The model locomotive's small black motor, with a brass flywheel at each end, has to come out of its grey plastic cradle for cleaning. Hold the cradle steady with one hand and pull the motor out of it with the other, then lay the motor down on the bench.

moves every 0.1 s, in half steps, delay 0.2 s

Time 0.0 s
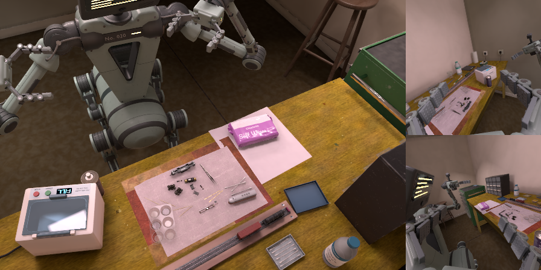C554 R402659413598507518513544411116e331735428 L492647441458507410409498542116e560716511

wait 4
R518510495496498507495 L504508493501502498495
R538520487490498515486 L510520485501504496486
R555528479484496520500 L516530477500506493500
R566534477480494525478 L518534473501508491491
R572538476481496528500 L521538473502508489500
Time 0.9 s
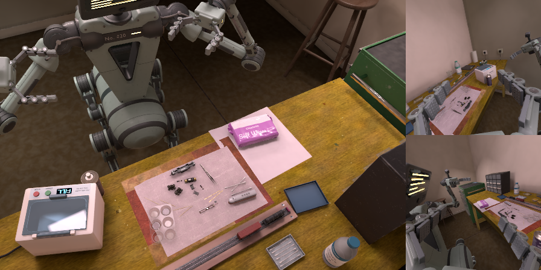C554 R406661412597513519512541410116e330732427 L493649439456508410410499544102e559718511

R573538474479496527473e511448459 L521538473502508489488
R573536474479496527500e525452452 L519536472502506489500
R573536474479496527489e537454448 L519538472504506491487
R572538476479496527500e549460449 L519538472503508492500
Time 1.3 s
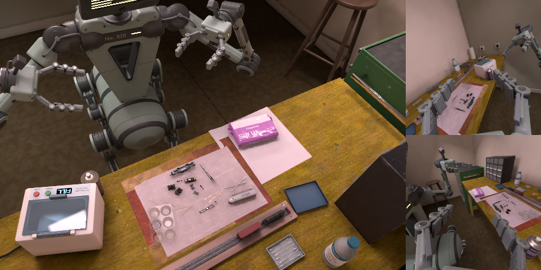C554 R422669407591535520509529405088e330721418 L498657433451512413413505549088e555726512

R573538474479496527488e560466451 L520536470501508491487
R571536473479496527500 L519538472502508489500
R573536474478494529487 L520538475502508489488
R573536474478494529500 L521538473501506491500
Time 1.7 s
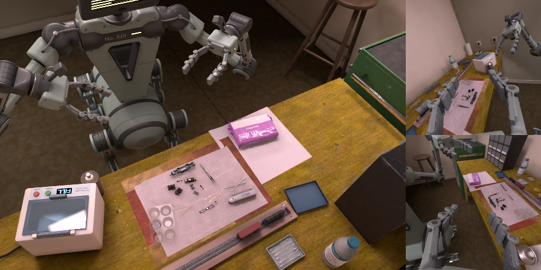C554 R438677401581557516508516402071e341712407 L502665427447517417417511555070e552731512

R573536474478496526488 L520538470501506491488
R573536474478496526500 L519536472502508489500
R573536474479496527488 L521536473502508489488
R574536475479494527500e564442480 L521536473501506491500
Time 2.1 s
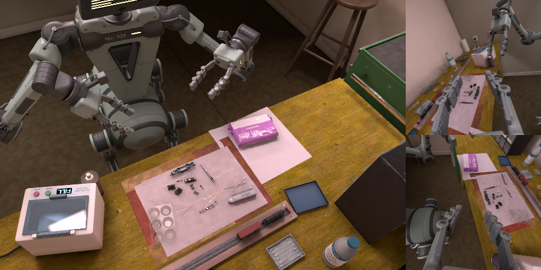C554 R452684396567573510511504401057e358704398 L506673421444522420421515559057e551734512

R573536474478494526488e561436485 L519538472502506489488
R571534473478496526500e572450490 L519538472502508489500
R573534474479496527490e587458496 L519536472501508491490
R566532477480496525500e574452501 L520532475501506491500e497500493
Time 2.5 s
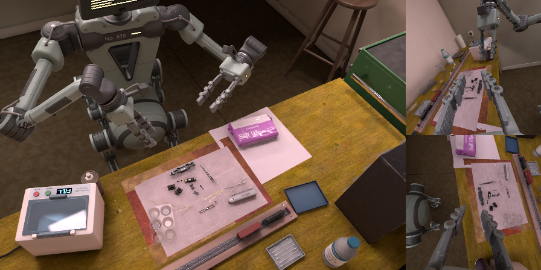C554 R470694389548588499517490402036e373692394 L511682414441528424427521565035e550734510

R556526482482496519495e560452504 L516528480503504492495e498500489
R543520486486496514500 L511522483502504494500
R534516489491496510500 L509516487501502496500
R518508495494498506500 L503508495
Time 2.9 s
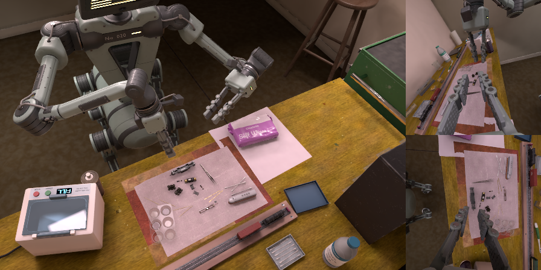C554 R482700385532594488522481404024e390682394 L514689409439532428432525569024e549735508

hold
L500500500500500500500
hold
R505504496502500501500
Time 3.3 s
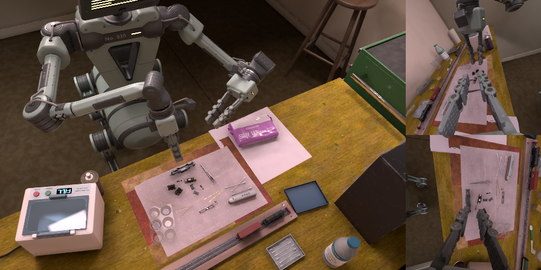C554 R488703383525595483526477406022e395680394 L516692407439534429433526570022e549735507

R521524483511500512500
R539546471520500521500
R548556465522500525500
R544552467520500523500
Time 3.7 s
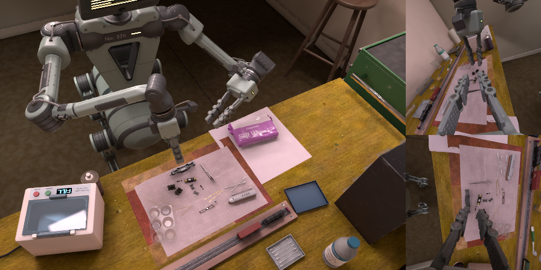C554 R490705381522597487526481405022e399680395 L516692407439534429433526570022e549735507

R531534480513500516500
R513512492
hold
hold
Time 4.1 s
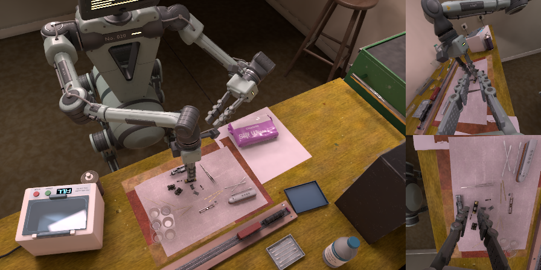C554 R499716374505600502528501404022e419678403 L516692407439534429433526570022e549735507

R499506497
R498512496
R496518495
R496522495
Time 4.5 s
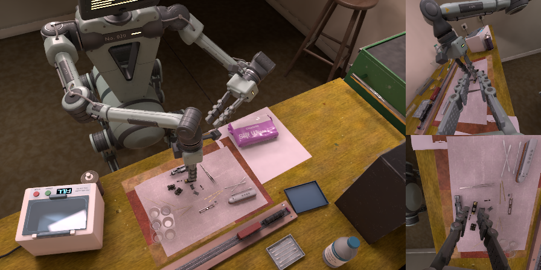C554 R499716374505600502528500404022e420678403 L516692407439534429433526570022e549735507

R496524495
R497524498
R498518499
R500510500500502500500
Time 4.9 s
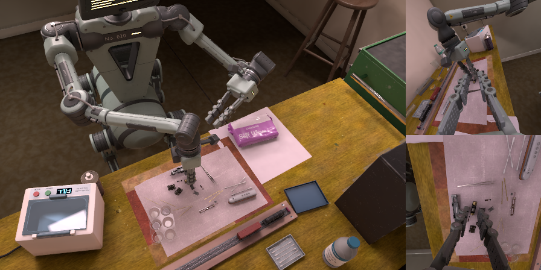C554 R498720373505600501528500404022e418681402 L516692407439534429433526570022e549735507

R502504501
hold
hold
hold
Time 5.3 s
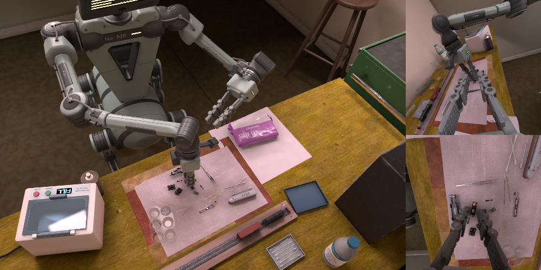C554 R498723373505600501527500404022e418682401 L516692407439534429433526570022e549735507

R500500500
hold
hold
hold
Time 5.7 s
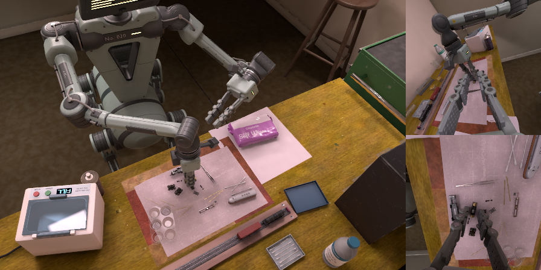C554 R498724373505600501527500404022e418682401 L516692407439534429433526570022e549735507

hold
hold
hold
hold
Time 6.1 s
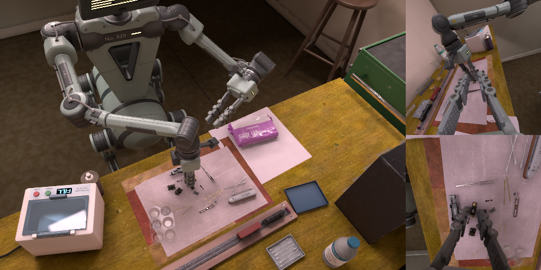C554 R498724373505600501527500404022e418682401 L516692407439534429433526570022e549735507

hold
hold
hold
hold
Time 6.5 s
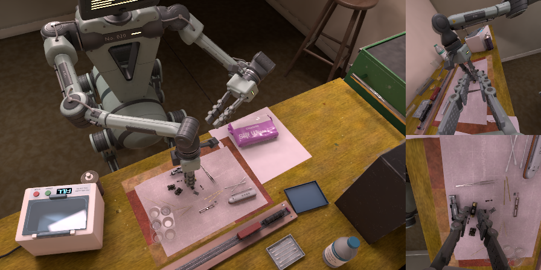C554 R498724373505600501527500404022e418682401 L516692407439534429433526570022e549735507

hold
hold
hold
hold
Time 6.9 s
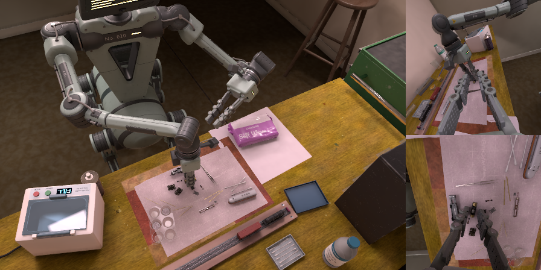C554 R498724373505600501527500404022e418682401 L516692407439534429433526570022e549735507

R500502500
R500502500500500500478
hold
hold
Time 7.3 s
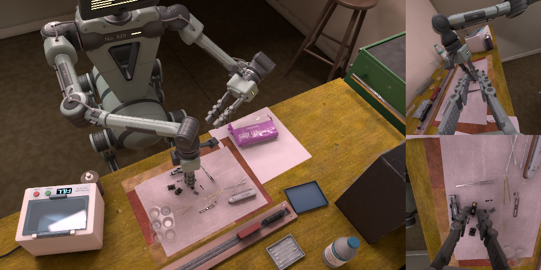C554 R498724373505600501527500404022e418682401 L516692407439534429433526570022e549735507

hold
hold
hold
hold
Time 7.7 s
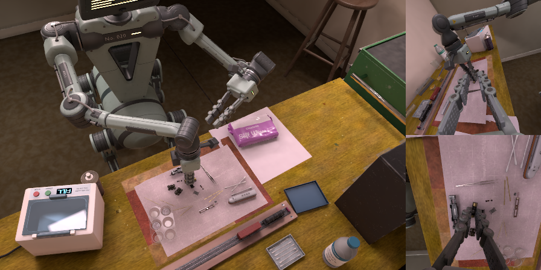C554 R498724373505600501527500404009e418683401 L516692407439534429433526570022e549735507

hold
hold
hold
hold
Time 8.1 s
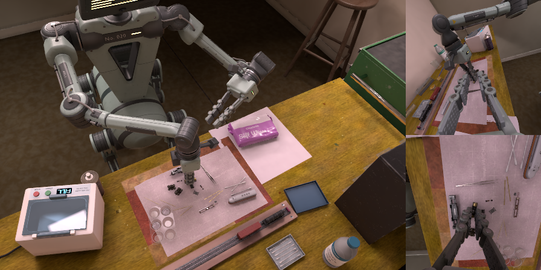C554 R498724373505600501527500404008e418683401 L516692407439534429433526570022e549735507

hold
hold
hold
hold
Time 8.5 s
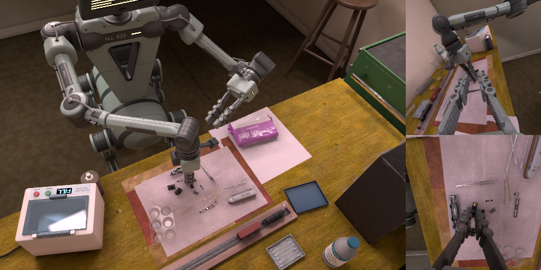C554 R498724373505600501527500404008e418683401 L516692407439534429433526570022e549735507

hold
R500482500499496497500 L495508489
R499464502500490493500 L490516479503502499500
R496456502501484488500 L487524469504504501500
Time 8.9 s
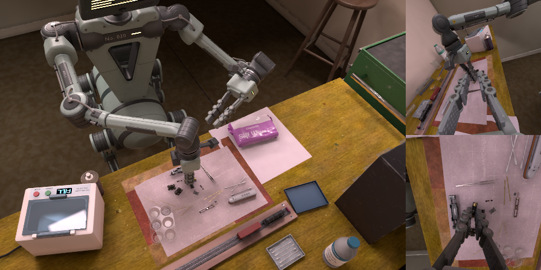C554 R498724373505600501527500404008e418683401 L516692407439534429433526570022e549735507

R495460504498480484500 L482532462505504503500
R493472503500478483500 L480536458505502503500
R492484504501476481500 L482534459504502501500
R492490504500474478500 L483532457504502501500
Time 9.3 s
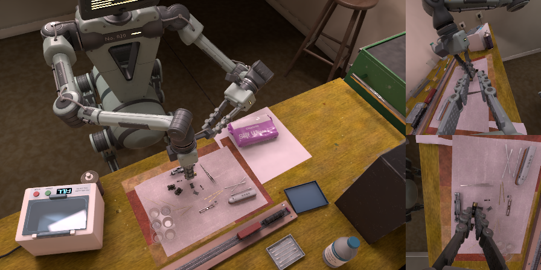C554 R498715373513599501538496407008e413680399 L513697400437536431435523572022e547736502

R494490506500474478500 L482532459504502501500
R494492506500476483500 L483532464504502501500
R495492504500480486500 L487526469503502502500
R497494505501484488500 L490520476502502501500
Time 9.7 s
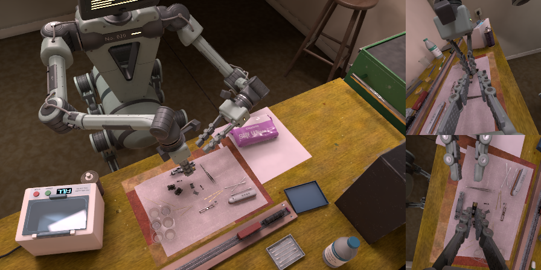C554 R496712375528596505554489416008e403684396 L509705391435538434436520574022e544737496

R498496503501490491500 L492514483502502501500
R499498502501494496500 L497508491
hold
L500500500
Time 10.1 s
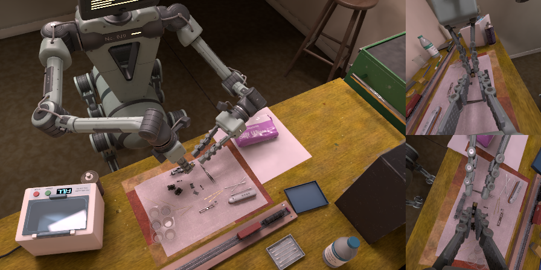C554 R495711375536593509562484423008e398687395 L506709386433538436437518576022e541737492

hold
hold
hold
hold
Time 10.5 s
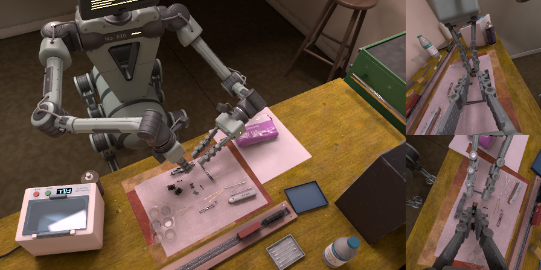C554 R495711375537593510563483424008e398687395 L506710385433538436437517576022e541737492

hold
hold
hold
hold
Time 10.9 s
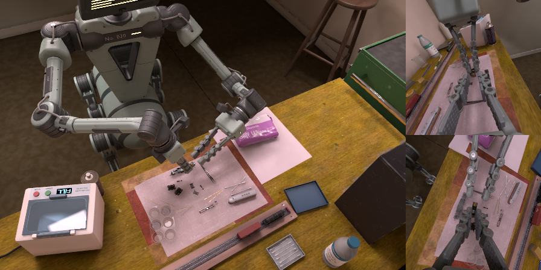C554 R495711375537593510563483424008e398687395 L506710385433538436437517576022e541737492

hold
L495502497
L491502492
L486504486
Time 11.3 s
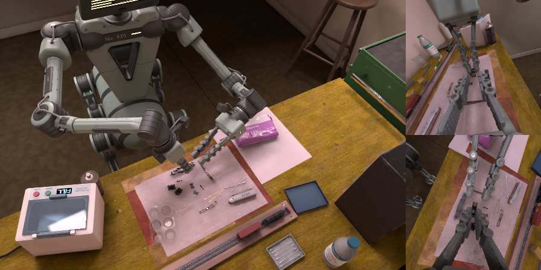C554 R495711375537593510563483424008e398687395 L506710385433538436437517576022e541737492

L484506484
L486504488
L491502492
hold
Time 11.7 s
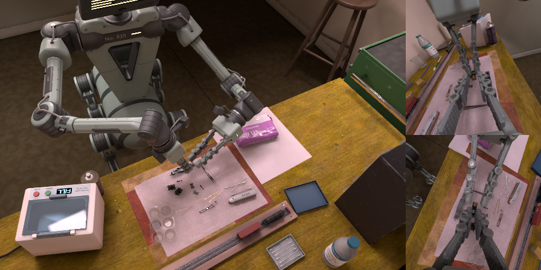C554 R495711375537593510563483424008e398687395 L503711382433538436437517576022e540738490

hold
L500500500500500500478
hold
hold
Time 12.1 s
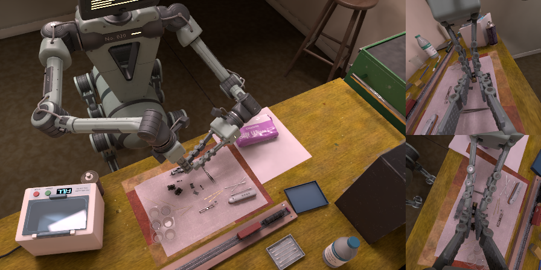C554 R495711375537593510563483424008e398687395 L502711381433538436437517576022e539738489

hold
hold
R500500500498500499500
hold
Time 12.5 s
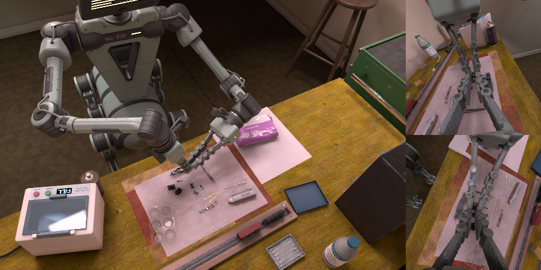C554 R495711375537593510563483424008e398687395 L502711381433538436437517576011e539738489

hold
hold
hold
R498496499 L502504501
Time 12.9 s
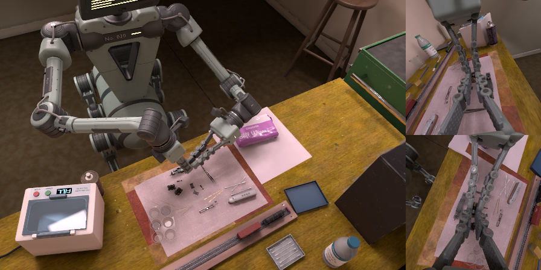C554 R495711375537592509563482424008e398687395 L502711381433538436437517576010e539738489

R497492501 L502506501e493506500
R496488499 L504508501
R494486498 L504512501
R494484498 L507516500
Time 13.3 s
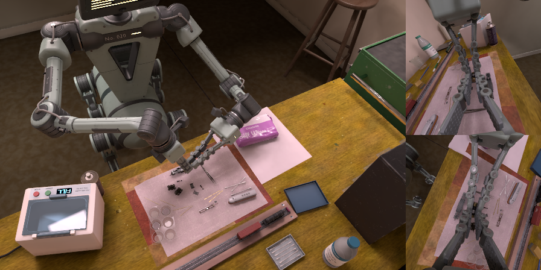C554 R495711376537592509563482424008e398687395 L502711381433538436437518576010e539738489

R494480498 L507520500
R492476497 L509522501
R492474497 L512526501
R492470497 L512528501
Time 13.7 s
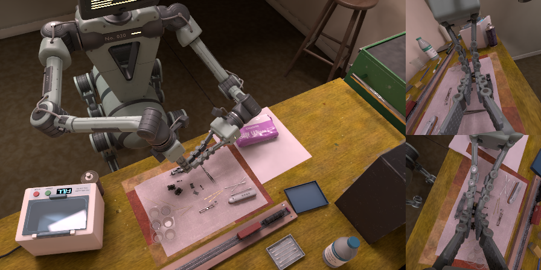C554 R495710376536593509563483424008e398687395 L502711381432536436438518576010e538739489

R492474497 L506516502
R496492499 L502506501
R497494498 L503506499
R498492499 L503506499
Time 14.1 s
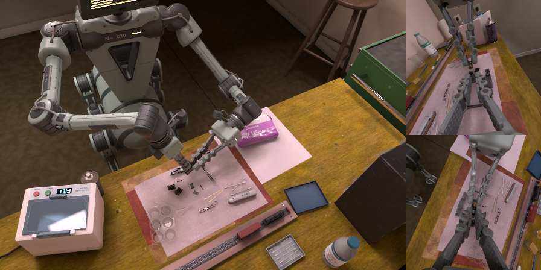C554 R493706375537592509563482424008e397684395 L503715381433538436437517576010e538740490

R497492501 L502506501
R497492501 L502506501
R498492499 L502504501
R498496499
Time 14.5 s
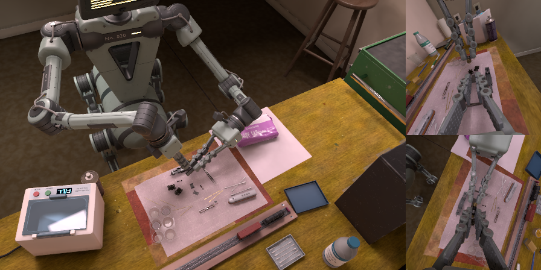C554 R493704375537592509563482424008e397684395 L504716381433538436437517576010e538740491

L500502500
R500500500
hold
R498500499501500503500 L501500498502500501500
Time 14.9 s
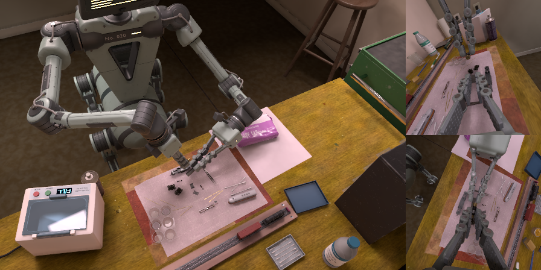C554 R492703375537592509563482424008e397683395 L504717382433538436437517576010e538740491

R484506494500504507500 L502502497505500503500
R468514490498508513500 L504506493508502506500
R452520485498512521500 L507510490510506509500
R443524481498516528500 L509512487512506511500
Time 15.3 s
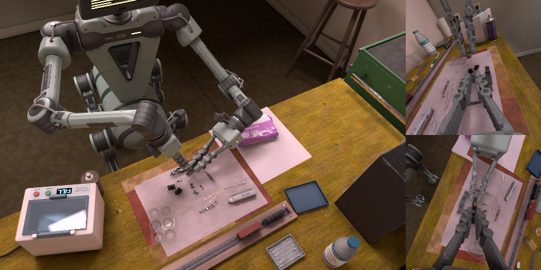C554 R491704374535593509562484423008e397683395 L504717381433539437437515576010e538740491

R437528479499518531500e487478498 L509518487513504509500
R439528480499516531500e480470501 L507520490512504508500
R451538484499512523500e484476499 L503518495507502504500
R469552489499510516500e487498498 L501514498
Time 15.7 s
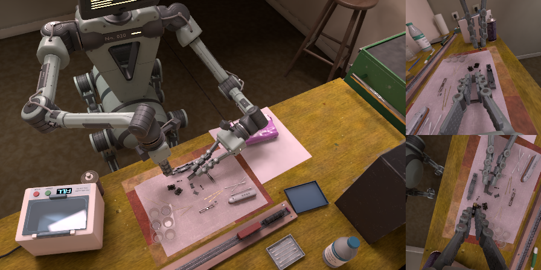C554 R479709370517598504555494417008e394680394 L506720379427539443440504580010e538738487

R484548494e489514498 L500512500
R496540499 L500512500500500500507
R500528500 L500510500
R500520500 L500512500
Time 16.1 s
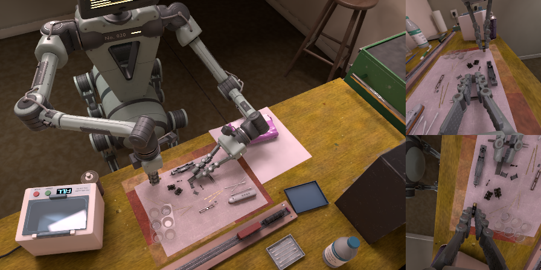C554 R471719368505600503549500413008e390679394 L506723378426539445440500580010e537738486

R500514500 L500516500
R501510498 L500518500
hold
R500502500
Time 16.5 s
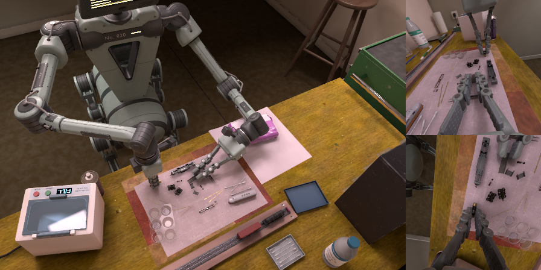C554 R471724368505600503550500413008e390681394 L507725378426538445440500580011e537739487

hold
hold
hold
hold
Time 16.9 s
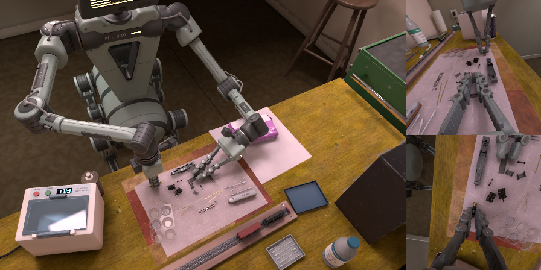C554 R471724368505600502550500413008e390681394 L507725378426538445440500580011e537739487

hold
hold
hold
hold
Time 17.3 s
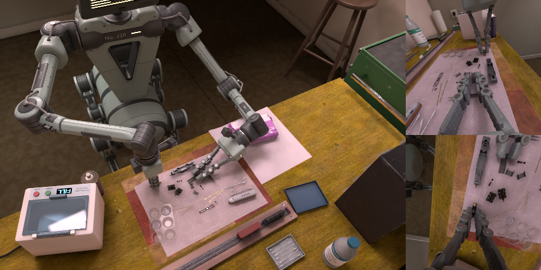C554 R471724368505600502550500413008e390681394 L507725378426538445440500580011e537739487

hold
hold
hold
hold
